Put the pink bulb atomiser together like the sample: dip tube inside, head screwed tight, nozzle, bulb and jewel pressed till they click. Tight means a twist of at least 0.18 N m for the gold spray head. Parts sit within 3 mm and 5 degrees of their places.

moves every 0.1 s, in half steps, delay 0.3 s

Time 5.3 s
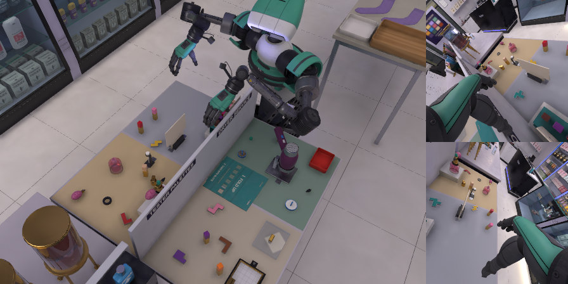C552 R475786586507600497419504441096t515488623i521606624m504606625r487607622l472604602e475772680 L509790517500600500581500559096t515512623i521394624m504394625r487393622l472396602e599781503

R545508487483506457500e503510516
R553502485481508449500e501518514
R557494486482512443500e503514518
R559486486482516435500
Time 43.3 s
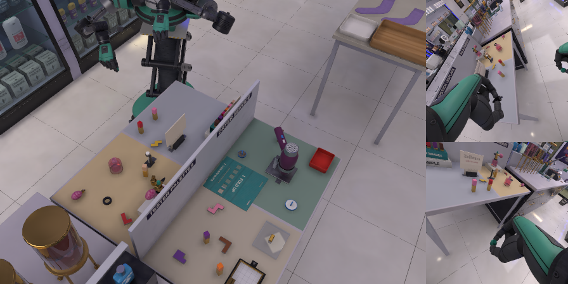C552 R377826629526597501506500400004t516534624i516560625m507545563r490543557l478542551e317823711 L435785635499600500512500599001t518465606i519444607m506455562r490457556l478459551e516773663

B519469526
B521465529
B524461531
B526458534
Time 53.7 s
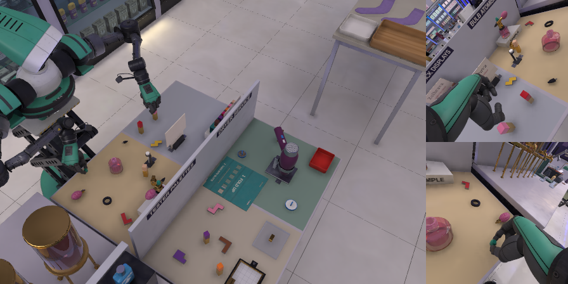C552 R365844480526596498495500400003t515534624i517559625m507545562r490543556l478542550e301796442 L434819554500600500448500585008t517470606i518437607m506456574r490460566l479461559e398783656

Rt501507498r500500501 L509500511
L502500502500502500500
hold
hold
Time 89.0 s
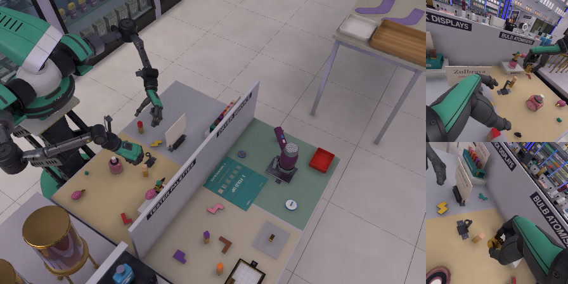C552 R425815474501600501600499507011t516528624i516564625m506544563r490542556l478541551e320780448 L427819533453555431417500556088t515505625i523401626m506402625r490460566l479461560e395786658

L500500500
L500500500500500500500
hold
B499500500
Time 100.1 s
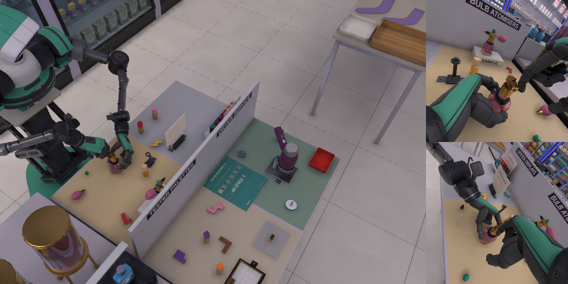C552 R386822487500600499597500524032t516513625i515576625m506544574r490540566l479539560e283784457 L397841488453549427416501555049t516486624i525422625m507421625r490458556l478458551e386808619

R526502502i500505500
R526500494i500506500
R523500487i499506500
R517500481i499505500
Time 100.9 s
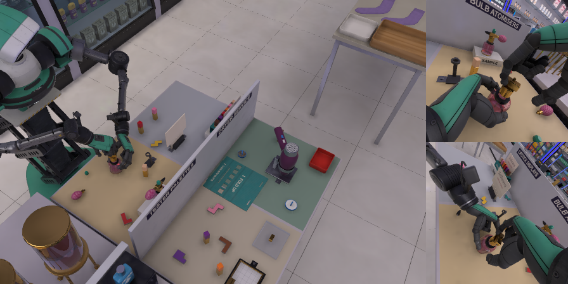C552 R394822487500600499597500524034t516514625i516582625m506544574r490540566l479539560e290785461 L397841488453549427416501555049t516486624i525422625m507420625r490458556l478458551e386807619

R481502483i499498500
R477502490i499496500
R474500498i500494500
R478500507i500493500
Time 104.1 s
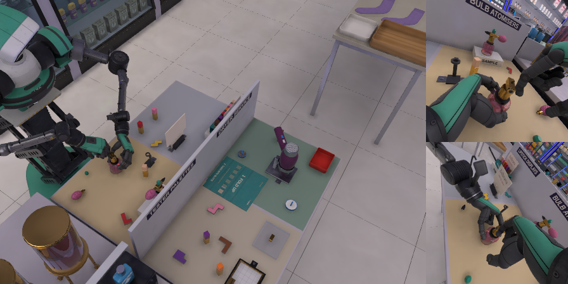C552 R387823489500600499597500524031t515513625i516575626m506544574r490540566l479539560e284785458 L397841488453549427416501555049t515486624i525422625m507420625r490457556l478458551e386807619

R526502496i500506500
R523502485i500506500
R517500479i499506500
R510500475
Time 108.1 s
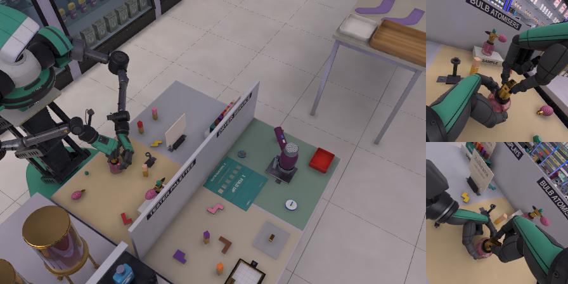C552 R399825488500600500598500478001t514535624i516558626m507544568r491540561l479540555e295782463 L397841488453550427416501555050t516486624i524422625m508420625r490457556l478458551e386807619

R500500498500552500500t509543475m500500497r500501498l500501498
R500500498500538502500
R500500498500532502500
R500500498500528502500t512542475i510453467m500501499r499501499l500501499e519490517
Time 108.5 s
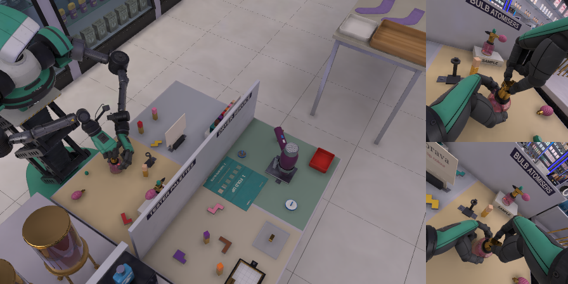C552 R399825488501600500573499431001t512535623i517558626m507544565r490540558l479540553e302781468 L397841488453550427416501555049t516485624i524422625m508420625r490457556l478458551e386807619

R500500500500520502500
R500500500500514502500
R500500500502510502500t514542475r500502499
R500498498502510504500
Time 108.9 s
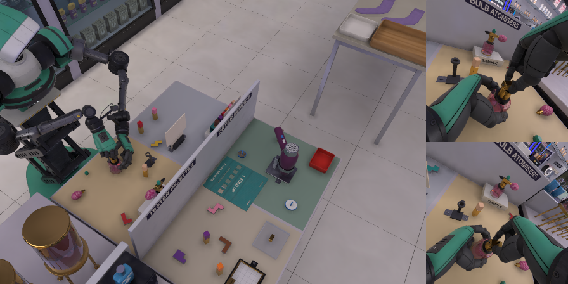C552 R399825488501600499558499418001t510535623i517558626m507545563r490541556l478541551e306779472 L397841488453550427416500555049t516485624i524422625m508420625r490457556l478458551e386807619

R500498498502510502500t516542475 Lt501458487m498521495
R500500500500512502500
R498500500500520502500
R498498500502524502500
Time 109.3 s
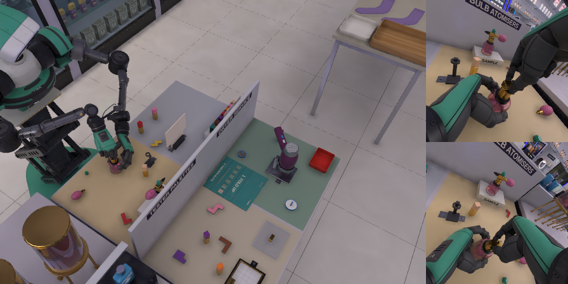C552 R399825488500600499552499415001t509535623i517558626m507545563r490543556l478542551e308779473 L397841488453550427416500555049t516485624i524422625m508420625r490457556l478458551e386807619

R500498498502520502500t517543474i510453467
R500498498500516502500
R500498500500512502500
R500498500502512502500t519543474
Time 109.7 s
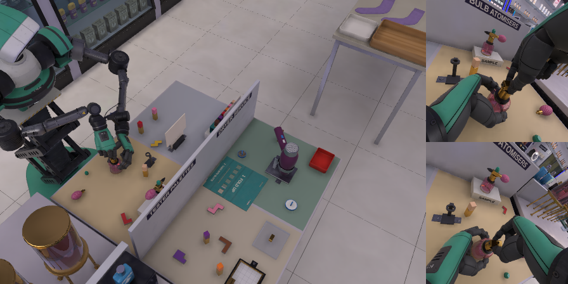C552 R399825488500600499539499408001t509535623i517558626m507545563r490543556l478542551e310780476 L397841488452549427417501555049t515485624i524422625m506420625r490457556l478458551e386807619

R500498498502512502500
R500500500500500500500 L500500500500500500500
R500500500
Rt520543473i511453467 Li497524494m500523493
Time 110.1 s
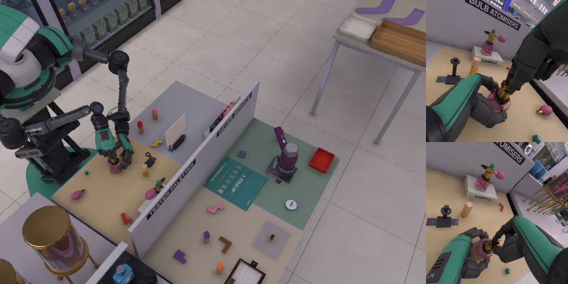C552 R399825488500600499533499405001t509535623i517558626m507545563r490543556l478542551e312780477 L397841488452549427417501555049t515485624i524422625m506420625r490457556l478458551e386807619

hold
hold
Rt520542475i510454468 Lt503461488i497523495m500522494
Rt511522492i503475489 Lt501480497i499511499m500511498
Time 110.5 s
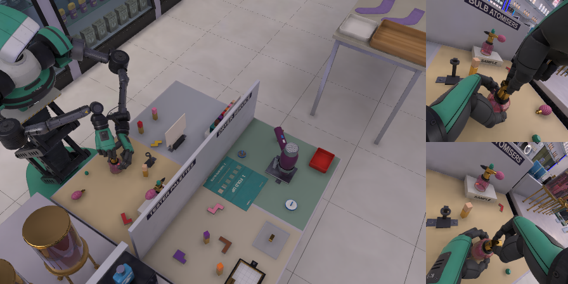C552 R399825488501600499534498406001t509536623i517558626m507545563r490543556l478542551e311780477 L397841488452549428417500556049t514485624i524422625m506420625r490457556l478458551e387806619

Rt499500500i500501500 Lt500501500i500499500m499500500
Rt500499500 Lm500499500
Rt500499500i499503500 Lt500501500i499499500m500499500
Rt501499499i499503500 Lt500501500i499499500m500499500
Rt502498499i500504500 Lt500502500i500497500m500497500
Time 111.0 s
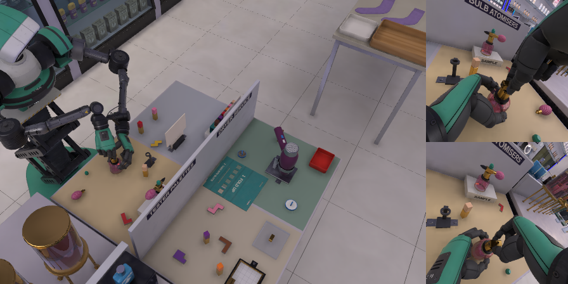C552 R399825488501600499534499406003t508534624i518558626m507545563r490543556l478542551e312780477 L397841488452549428417500556053t514487624i525420626m506418626r490457556l478458551e387806619

Rt505493500i499509499m500501503r500499502l500499503 Lt500509500i500491500m500491500r500501502l500501503
Rt507487501i499512500m500500505r500498506 Lt501513500i500487500m500487500r500502506
Rt506488501i498509500m500500506r500499504l501498506 Lm500490499r500501505l501503504
Rt503495501m500500506r500499506 Lt501505500i500496499m500497499r500501503l501501505
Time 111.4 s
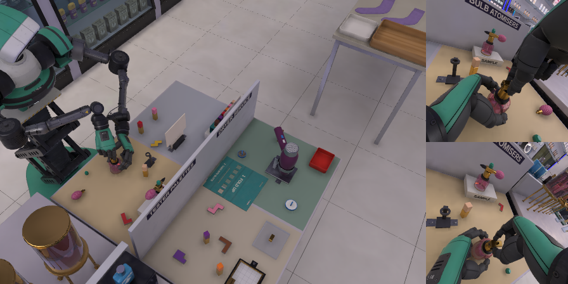C552 R399825488500600499534499406010t510529623i517563626m507545564r490543556l478541552e312780477 L397841488452549427417501555061t514490624i524416626m506414626r490457556l478459552e386807619

Rm500499505r500499505l500500503 Lm500501499r500502504
Rt500502500m500499504r500499505l500500502 Lt500499500m500502500
Rm500499503r500500502l500500502 Ll500500502
Rr500500501 Lr500500502
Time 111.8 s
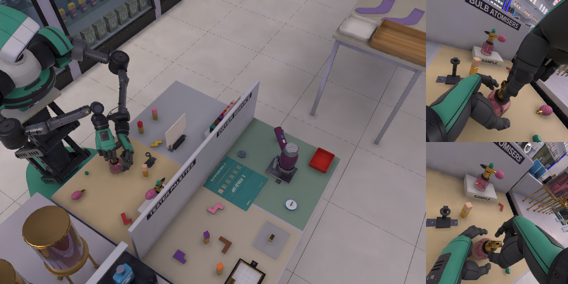C552 R399825488500600499534499406024t515520624i515572626m507545571r490541563l479539557e312780477 L397841488452549427417501555080t515501624i524407625m506405625r490460562l479461558e386807619

hold
Lr500499501
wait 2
R500482500
R500456500
R500440500 L505492510
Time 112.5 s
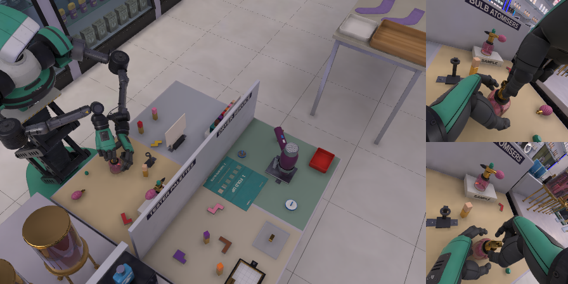C552 R399825488500600499534499406022t515521624i515572626m507544574r490540566l478539559e312780477 L397841488452549427417501555078t515500624i524406625m506407625r490460566l479461560e386807619

R500436500 L514482525
R500452500 L522476533
R500478502 L524472534
L516478525
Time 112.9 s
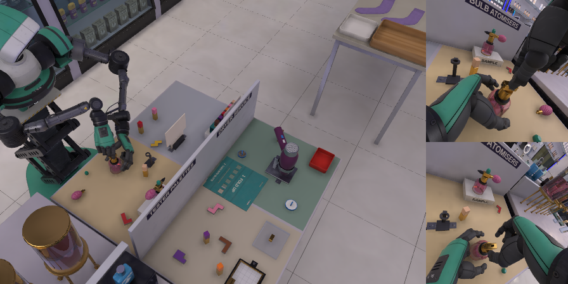C552 R399816488501600499534499406022t515521624i515572626m507544574r490540566l478539559e312775478 L398840489452549427417501555078t515500624i524406625m506407625r490460566l479461560e387805622

hold
hold
hold
hold
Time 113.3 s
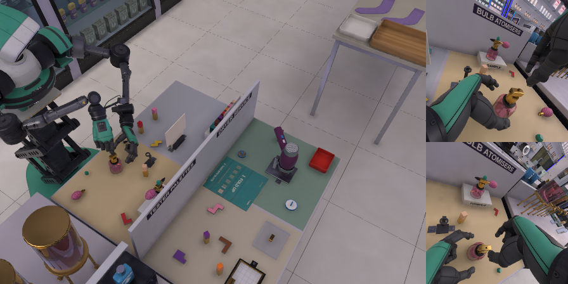C552 R399811488500600499534499406022t515521624i515572626m507544574r490540566l478539559e312774478 L403835495452549427416501555078t515500624i524406625m506407625r490460566l479461560e388800626

Lt500501500i499499500m500502500
Lt500503501i497496501m499514497
Lt500508500i494492500m499535482
Lt500510499i493490499m500545460
Lt500509498i494493498m501532456
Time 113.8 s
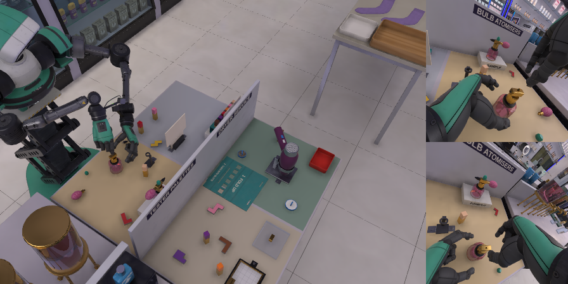C552 R399811488500600499534499406022t515521624i515572626m507544574r490540566l478539559e312774478 L402835495452549427417501555078t515500624i524406625m506408625r490460566l479461560e388800626

Lt500505499m501513470
hold
Lm500501496
Lm500500498
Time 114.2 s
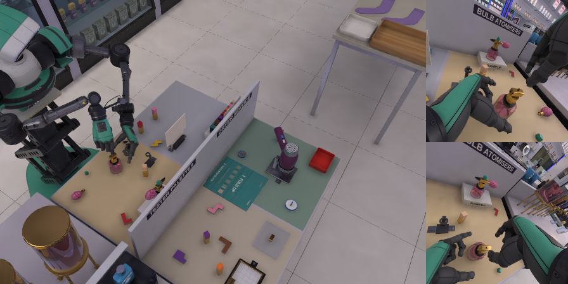C552 R399811488500600499534499406022t515521624i515572626m507544574r490540566l478539559e312774478 L402835495452549427417501555072t515512623i515395624m506456578r490460566l479461560e388800626

hold
Lt500499500i500502501
R498500498502498496500t500498500i500502499 L500500504502502498500t500494502i500512502
R496502498505496490500 L501500508508506495500t500488501i500517498
R492502495507492482500e466506466 L501502514515510489500t500486500i500514497e508468499
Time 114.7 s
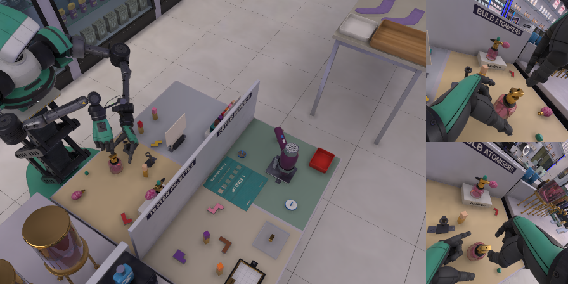C552 R399811488500600499534499406022t515521624i515572626m507544574r490540566l478539559e312774478 L402835495452549427417501555072t515512623i515395624m506456574r490460566l479461560e388801626

R491502491510488475500e451510453 L501504520519512485500t500489498i500510490
R487502489512486473500 L500504526521514483500t500491493i501511485
R487502489514484473500 L500506530523516483500t500489486i501511487
R489500489516484471500 L502506532523516481500t500490485i501510493
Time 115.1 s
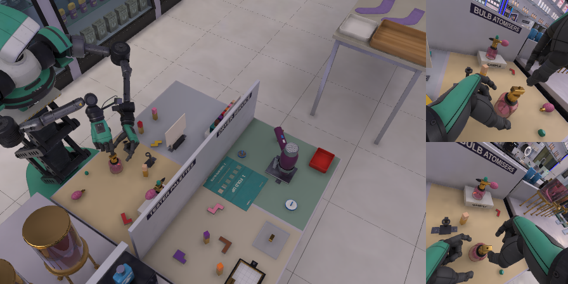C552 R399812487510599503538499407025t515519624i515574625m507544574r490540566l478539559e305776471 L403837498452558434420501560049t515498624i515413622m506456574r490460566l479461560e389795627

R489502491518486471500 L502508532521516479500t501490489i501509498
R487502489518486473500 L500508532521516479500t501489495i501505500
R487502487518484473500 L500508534521516479500t502490498i501505500
R489504487518484473500 L502508534519516479500t500495500i500501500
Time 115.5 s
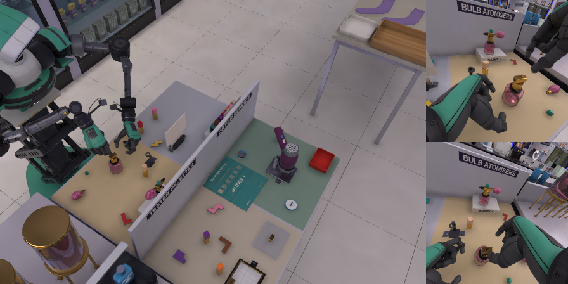C552 R397812485532593518549500413025t515519624i515574625m507544574r490540566l478539559e292782462 L403839506455576452428501570027t516484608i517428608m506456574r490460566l479461560e390792629

R489508489518486473500 L502510534517516479500t500498498i501507497m500500499r500500499l500500499
R489510489520486475500 L500510534518516477500t499504500i500502500m500500501r500500501l500501500e499480510
R489512489522486475500 L498510532518516477500t500498500m500500501r500500501
R491516489522486475500 L498506530518516477500m500500501
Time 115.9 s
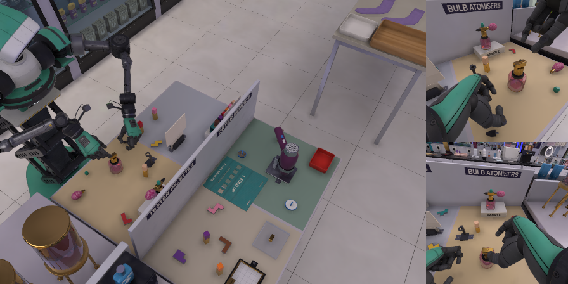C552 R395812483547581534559500419025t515519624i515574625m507544574r490540566l478539559e278788456 L404842514464588469437501578015t517475606i517433607m506456574r490460566l479461559e389789631

R491522489522484475500 L498508530518516475500t501496500
R493526490522484477500 L500508528516514477500t501495498i501506498m500500499r500500499l501499499
R493526491521486479500e466510498 L498508524513514479500t501489495i502512494m500500497r500500497l501499498
R494522494517490485500e478506499 L499504518509512483500t500498499i500502499m500500499r500500499l500499500
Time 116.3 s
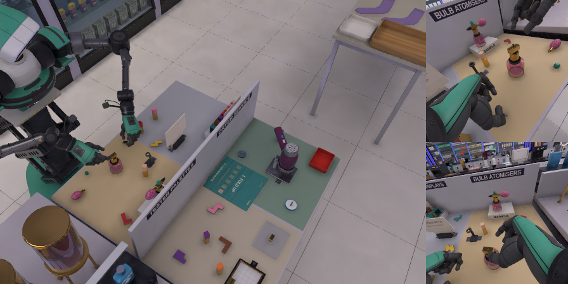C552 R393815482556565552568501427025t515519624i515574625m507544574r490540566l478539559e267794454 L404844522478596485447501585013t517473606i517434608m506456574r490460566l478462560e389785633

R496516496511494489500 L499504512507506488500t500503502i499495502m500500501r500500501l500500501
R498510498 L500502506504504494500
R498504498502500498500 L498500502500502498500
R500500500
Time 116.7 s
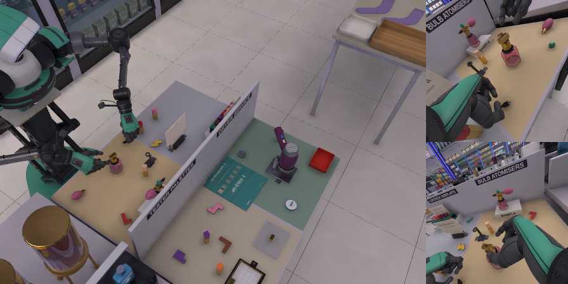C552 R392820481558551564574501432025t515519624i515574625m507544574r490540566l478539559e261796454 L404846526490599494454501589006t517469605i518438606m506457573r490460565l479461559e389784635

hold
hold
hold
L500500500
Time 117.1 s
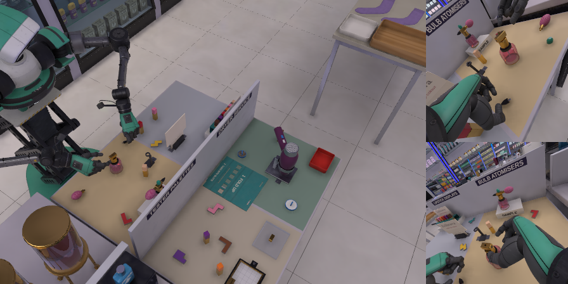C552 R392820480558550564574501432025t515519624i515574625m507544574r490540566l478539559e261797454 L404846526491599494455501589011t517472606i517435608m506457574r490460566l479461560e389784635

L498504500
L496508500
L494510500
L492510499
L492508499
L494508498
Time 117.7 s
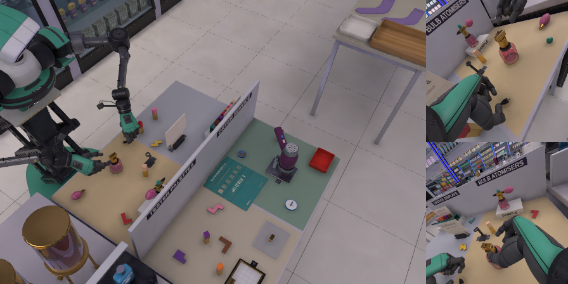C552 R392820480558550564574501432025t515519624i515574625m507544574r490540566l478539559e261797454 L404847526491599494455501589011t517472606i517435608m506457574r490460566l479461560e389785635

L496510498
L496510500
L498510500
L500510500
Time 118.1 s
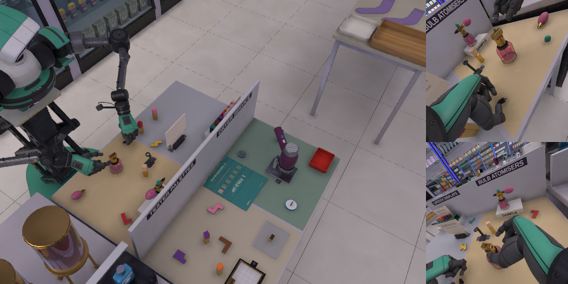C552 R392820480558550564574501432025t515519624i515574625m507544574r490540566l478539559e261797454 L402849526491599494455501589011t517472606i517435608m506457574r490460566l479461560e389786634

L500510500
L500510500e500496496
L500508500
hold
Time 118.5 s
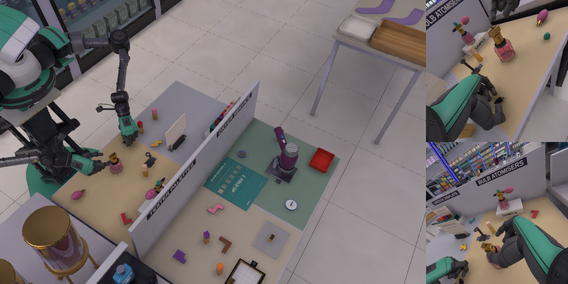C552 R392820480558550564574501432025t515519624i515574625m507544574r490540566l478539559e261797454 L402851526491599494455501589011t517472606i517435608m506457574r490460566l479461560e389787634

hold
L500500502
Lt500499500
Lt500495500i501505500
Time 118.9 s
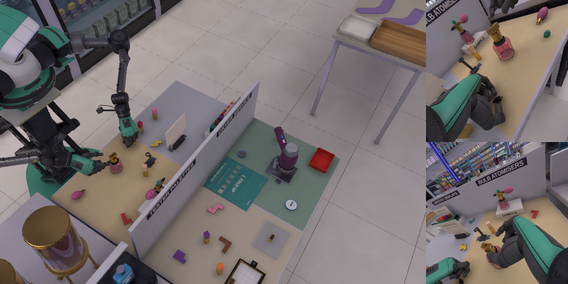C552 R392820480558550564574501432025t515519624i515574625m507544574r490540566l478539559e261796454 L402853526491599494455501589011t517472606i517435608m506457574r490460566l479461560e389786633

L500498502
Lt500496500i500505500
Li500505500
Lt500499500i500505500
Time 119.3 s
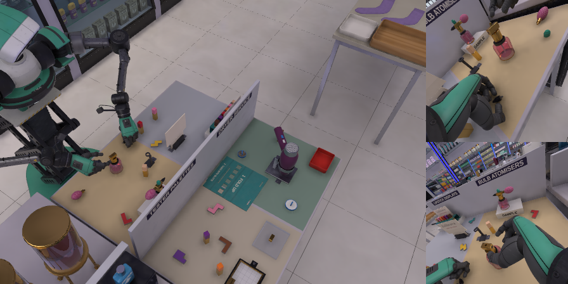C552 R392820480558550564574501432025t515519624i515574625m507544574r490540566l478539559e261796454 L402853526491599494455501589007t517469607i518437608m506457574r490460566l479461560e389786634

Lt500498500i501505500
L498500500t500500499i500501499
Lt501497497i501503497m500500498r500500498l500500498
Lt501494496i501506496m500500497r500500497
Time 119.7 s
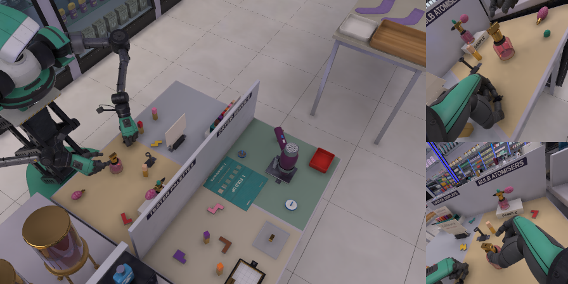C552 R392820480558550564574501432025t515519624i515574625m507544574r490540566l478539559e261796454 L402853526491599494455501589002t517467607i518442608m506457574r490460566l479461560e389786634

Lm500500497l501500497
Lt500493498i501507497m500500497r500500497
R500502500502500498500 L500486498502496500500t500495499i501506498m500500497r500500497l501499498
R500504502504500496500 L500468496504492500500t500497499i501504499m500500497l500500498
